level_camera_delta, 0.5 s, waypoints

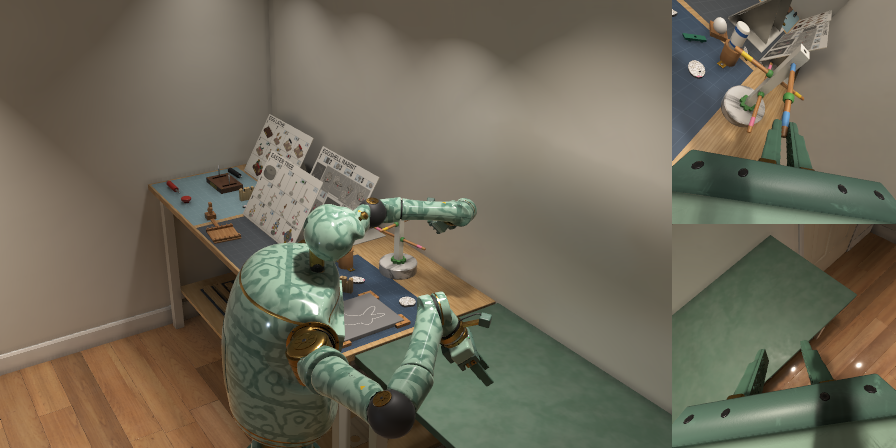R 342 1057 1428, 61 79 1, 1 1 -100, 46. L 333 1110 2359, -33 51 79, 63 -51 59, 9. Base. Camera 1368, 0 43 90, 100 0 0

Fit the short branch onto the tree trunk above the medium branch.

R500500500 L463500541500501500499 B500500500
